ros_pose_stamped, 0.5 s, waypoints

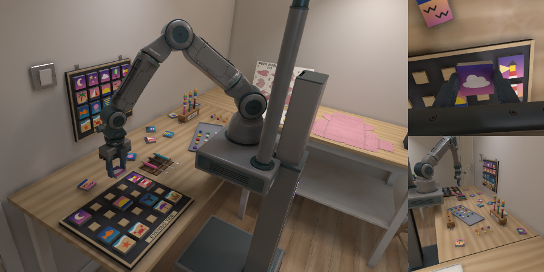R 395 408 892, 1 0 -100, -4 -100 0, 49. Base. Camera -259 1006 1536, 40 -78 -48, -86 -50 9
pose: {position: {x: 0.3952, y: 0.4076, z: 0.8917}, orientation: {x: -1.000, y: 0.022, z: -0.003, w: 0.002}}
gripper: {position: 0.0494}
base: {forward: 0.0000, left: 0.0000, turn_left: 0.000}

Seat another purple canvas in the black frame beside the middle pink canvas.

pose: {position: {x: 0.3748, y: 0.4697, z: 0.8813}, orientation: {x: -1.000, y: -0.008, z: 0.001, w: 0.002}}
gripper: {position: 0.0434}
